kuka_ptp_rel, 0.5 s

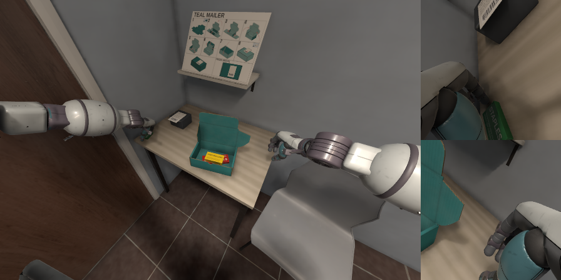R joints 102 57 -93 122 36 -52 72, 690 -124 941, 14 18 -97, 96 23 18, 26, tips 21 35 153, 30 81 155, 6 81 154. L joints 114 68 -121 85 39 -37 48, 758 648 800, 0 40 -91, -100 -2 -1, 61, tips 21 -3 153, 21 -113 155, 9 -55 93. Torso joints 463. Base. Head 18 44. Camera 203 25 1426, 69 22 -69, 30 -95 0

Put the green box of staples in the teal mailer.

R: GRIP(25.3)
L: GRIP(47.2)
L: SET_thumb({thumb_x 0.5, thumb_y -5.9, thumb_z -0.8})
L: SET_index({index_x 0.0, index_y 9.1, index_z 0.0})
